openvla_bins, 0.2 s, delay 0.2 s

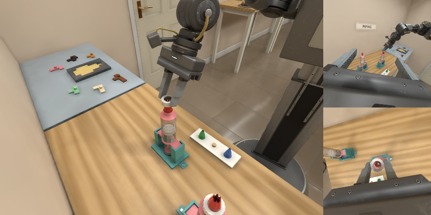R 18 -26 456, -28 86 42, -63 -50 60, 36. L 462 -78 165, -98 -1 20, 16 -59 79, 110. Base. Camera 536, -6 -74 -67

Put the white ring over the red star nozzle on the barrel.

128 131 131 128 128 128 59 128 128 128 128 128 128 255 128 128 128
